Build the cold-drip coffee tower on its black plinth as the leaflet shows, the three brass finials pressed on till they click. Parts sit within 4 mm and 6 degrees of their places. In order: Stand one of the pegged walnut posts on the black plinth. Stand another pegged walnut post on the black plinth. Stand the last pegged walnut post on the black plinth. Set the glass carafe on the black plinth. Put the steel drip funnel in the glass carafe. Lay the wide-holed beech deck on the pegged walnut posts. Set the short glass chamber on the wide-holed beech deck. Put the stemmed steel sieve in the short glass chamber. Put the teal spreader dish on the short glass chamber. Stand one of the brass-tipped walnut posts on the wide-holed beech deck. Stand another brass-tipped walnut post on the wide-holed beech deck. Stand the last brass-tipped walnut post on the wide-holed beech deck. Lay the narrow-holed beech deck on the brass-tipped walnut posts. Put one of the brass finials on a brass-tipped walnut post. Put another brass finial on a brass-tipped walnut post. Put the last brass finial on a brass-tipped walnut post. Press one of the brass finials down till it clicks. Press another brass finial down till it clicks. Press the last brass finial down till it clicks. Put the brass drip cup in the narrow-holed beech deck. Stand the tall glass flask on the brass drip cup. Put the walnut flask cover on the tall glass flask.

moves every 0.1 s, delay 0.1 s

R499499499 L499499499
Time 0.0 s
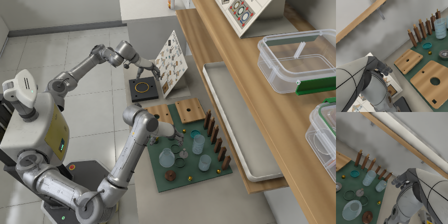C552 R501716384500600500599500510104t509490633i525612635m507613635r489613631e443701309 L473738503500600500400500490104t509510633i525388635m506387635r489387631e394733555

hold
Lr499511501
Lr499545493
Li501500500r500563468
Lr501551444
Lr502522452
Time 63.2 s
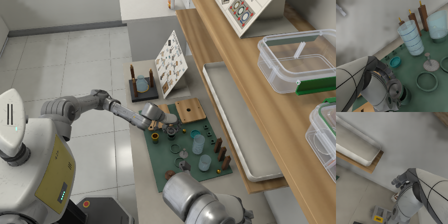C552 R540668294500600500600500501104t509490633i525612635m507613635r489613631e475653225 L509779439501600500404501471048t513481634i526418635m506416635r489455563e405745468

Lt500489498r500499499
Lt500489499r500499499
L499498501t500489499
L495496509t500489499
L489492519500499500500t500488498
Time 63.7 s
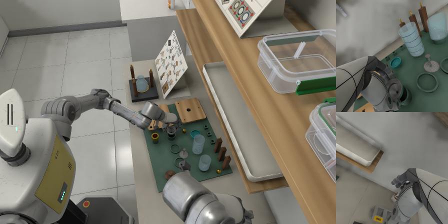C552 R540668294500600500600500501104t509490633i525612635m507613635r489613631e475653225 L509778439501600500404501471048t513482634i526418635m506416635r489454560e405744468

L483488531500497500500t500488498
L479484540500496500500t500488498
L476483545500494500500t500489498m501506499
L476482546500492500500t500489498i499506499
L476482547500489500500t500489498
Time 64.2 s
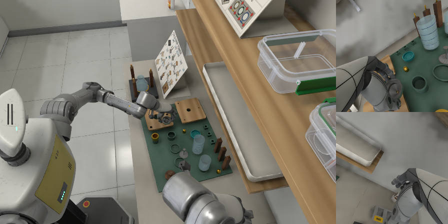C552 R540668295500600500600500501104t509490633i525612635m507613635r489613631e475653225 L499771458501600500407501464048t513481634i526418635m507416635r489454560e390734477

L476481548500488500500t500489498
L475482548500486500500t500488498m500505499
L475482547500485500500t500488498
L475482547500485500500t500488499
L475482547501485500500t500488499e482486504
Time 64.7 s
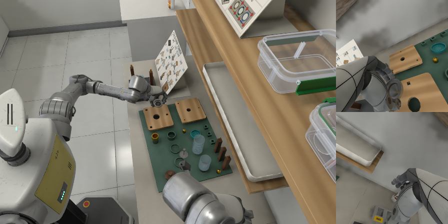C552 R540668294500600500600500501104t509490633i525612635m507613635r489613631e475653225 L488763480501600498416500446048t513482634i526418635m507416635r489454560e378727479

L475482547501485500500t499488499
L476481547501485500500t499488498
L476482547500486500500t499488498
L476482547500487500500t499488498
L475482547500488500500t499488498
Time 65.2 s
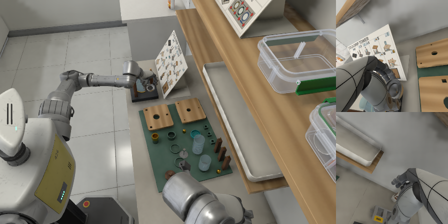C552 R540668294500600500600500501104t509490633i525612635m507613635r489613631e475653225 L475754505502600498433500426048t513482634i526418635m507416635r489454560e369722480

L475482547501489500500t499488498
L475482546501491500500t499488498
L476483546501494500500t499488498e495487504
L479491539501496500500t499488498e496490503
L484501529t499488498e498496501
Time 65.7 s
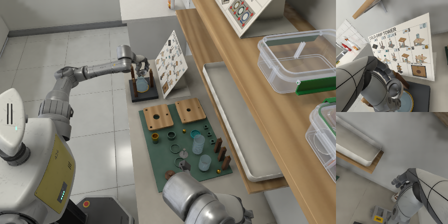C552 R540668295500600500600500501104t509490633i525612635m507613635r489613631e475653225 L462745532503600498447500415048t513482634i526418635m507416635r489454560e364716481

L491518515t499489498
L497529504t499489498
L499529499t499488498
L499520498t499488498
L499510498t499488498
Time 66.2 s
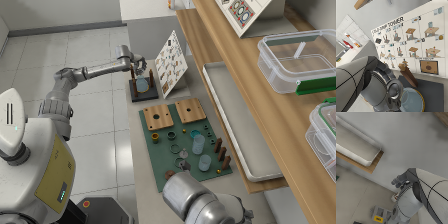C552 R540668295500600500600500501104t509490633i525612635m507613635r489613631e475653225 L459755538503600499448500415048t513482634i526418635m507416635r489454560e364720480

Lt499488498
Lt499488498
Lt499489498
Lt499489498
Lt499488498
L499498499t499488499
Lt499488499
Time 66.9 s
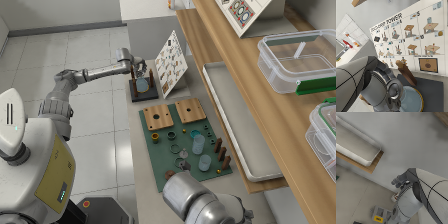C552 R540668294500600500600500501104t509490633i525612635m507613635r489613631e475653225 L459757537503600499448501415048t513482634i526418635m507416635r489454560e364721479

Lt499488498
Lt499488498
Lt499488498
Lt499489498
L499500499t499489498
L499503499t499488498
L498505499t499488498
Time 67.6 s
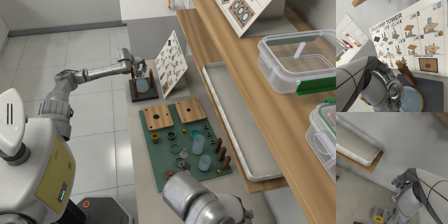C552 R540668294500600500600500501104t509490633i525612635m507613635r489613631e475653225 L459758537503600499448501415048t513482634i526418635m507416635r489454560e364721479

L498505499t499488498
L499506499t499488498
L499508498t499489498
L499510498t499489498
L499510499t499489499
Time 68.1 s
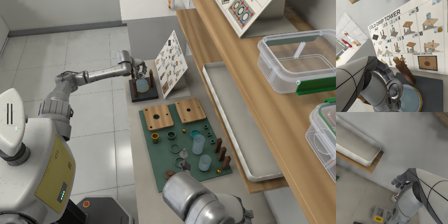C552 R540668294500600500600500501104t509490633i525612635m507613635r489613631e475653225 L458763537503600499448501415048t513482634i526418635m507416635r489454560e364724478

L499508499t499488499
Lt499488499
Lt499488498
Lt498488498
Lt498488498
Lt498489498
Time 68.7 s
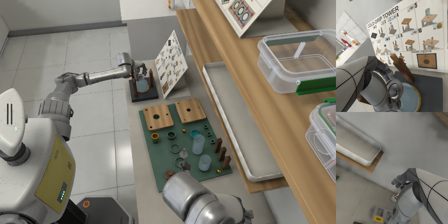C552 R540668294500600500600500501104t509490633i525612635m507613635r489613631e475653225 L458765537503600499448501415050t513482634i526417635m507416635r489454560e364725477

Lt499491499i500504500m500504500
Lt500497500i500501500m500501500
L499498499t500501500i500499500m500499500
hold
L499497500t500501500i500499500m500499500
L499496499i500499500m500499500
L499494499t500503500i500497500m500497500
L499487499t499506500i500493500m500494500r500501503
L499477499t499509500i500490500m500491500r500501506
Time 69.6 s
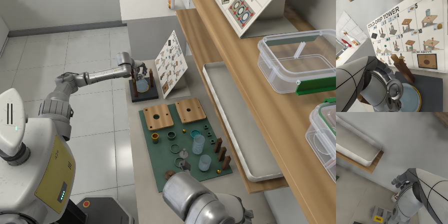C552 R540668295500600500600500501104t509490633i525612635m507613635r489613631e475653225 L458764537503600499448501415053t513484634i526415635m507414635r489454560e364725477

L499466499t498510500i500489500m500489500r500501507e500482508
L500459497t498510500i500489500m500489500r500501506
L503461489t498510500i500490500m500489500r500501505
L508469478500502501500t499508500i500492500r500501504
L515485465500508501500r500501502
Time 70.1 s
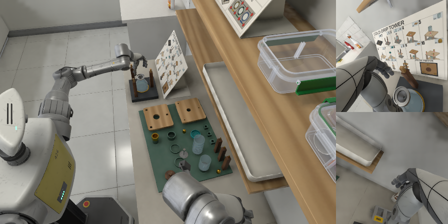C552 R540668295500600500600500501104t509490633i525612635m507613635r489613631e475653225 L459748536503600499448501415085t510499634i526398636m507397635r489456569e364717481

L520500456500513501500
L521513456500517500500
L521520459500519500500e504505499
L522525462500520500500
L523528463500519500500
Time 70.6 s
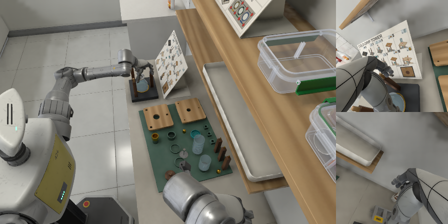C552 R540668294500600500600500501104t509490633i525612635m507613635r489613631e475653225 L470750514501600500427501431094t510504634i526394636m507394635r489457571e365718481

L524530463500519500500
L525531462500519500500
L526531462500517500500
L526531462500515500500
L526530462500513499500
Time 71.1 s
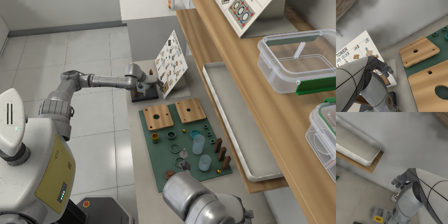C552 R540668294500600500600500501104t509490633i525612635m507613635r489613631e475653225 L484766496500600500410500457094t510504634i526394636m507394635r489457571e374724480

L525530462499512499500
L524528463499509500500
L522526466500506500500
L518520474
L512514481
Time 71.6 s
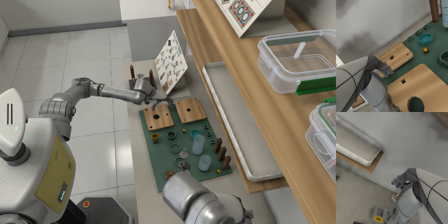C552 R540668295500600500600500501104t509490633i525612635m507613635r489613631e475653225 L496780479499600500404499472094t510504634i526394636m507394635r489457571e383733477

L505506490
L501501496
hold
hold
L499506500500501499500i499501500m500502500
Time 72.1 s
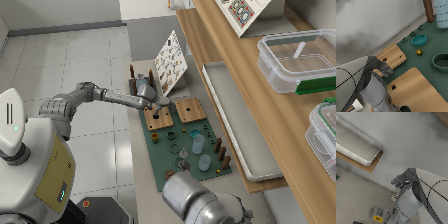C552 R540668295500600500600500501104t509490633i525612635m507613635r489613631e475653225 L500784475500600500404500473094t510504634i526394636m507394635r489457571e387737474

L499513500t501496500i499505500m500505500
L499516499t501493500i500508500m500508500
L499514499t502491500i500504500m500505500
L499508499t501497500i500504500m500505500
L499502499500500500500t501497500i500504500
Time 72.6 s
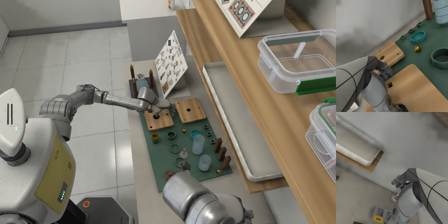C552 R540668294500600500600500501104t509490633i525612635m507613635r489613631e475653225 L500790475500600500404500474080t511497634i526401636m507401635r489457571e386740472

Lt500495500i500503500m500503500
Lt500501500i500500499
Lt500499500i500502500m500502500
Lt501497500i500505500m500505500
Lt501497500i500506500m500505500
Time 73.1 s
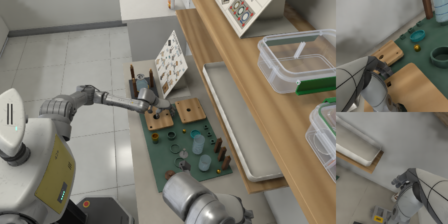C552 R540668294500600500600500501104t509490633i525612635m507613635r489613631e475653225 L500791475500600500404500474072t511494634i525405635m507405635r489457571e386741472

L499499499t501497500i500505500m500505500
Lt500499500i500501500m500501500
Lt501487499i500505500m500505499r500500498
Lt501475498i499511500m499510498r500500497
Lt502470496i499514499m499514497r500500497
L499498499t501472496i499514499r500500497
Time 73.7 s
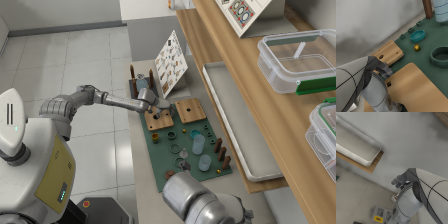C552 R540668294500600500600500501104t509490633i525612635m507613635r489613631e475653225 L500791475500600500404500474064t512490634i526409635m507409635r489457569e386741472

L499493499t502470495i499517498m500516497r500500497
L499487499t502471495r500500497
L499483500t502470495r500499497
L499482499t502470495r500499497
L499487499t502470495r500499497
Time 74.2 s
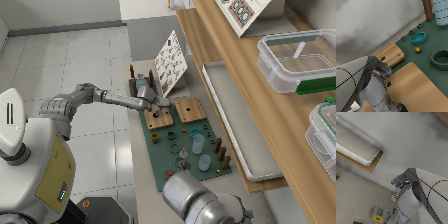C552 R540668295500600500600500501104t509490633i525612635m507613635r489613631e475653225 L500787475501600500404501474063t512490634i526410635m507410635r489456564e386739473

Lt502470495
Lt502470495r500499498
Lt502470495
L499497500t502470495r500498499
L498490507t502470495
L497482516t502470495
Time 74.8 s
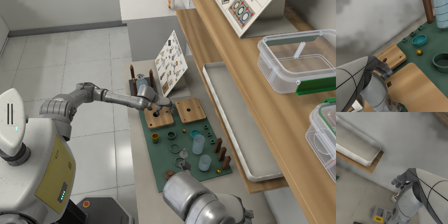C552 R540668295500600500600500501104t509490633i525612635m507613635r489613631e475653225 L500785475501600500404501474063t512490634i526410635m507410635r489454560e386738474

L497475522t502470495
L496471525t502470495
L496469526t502470495
L495469527500501501500t502470495
L495469526t502470495
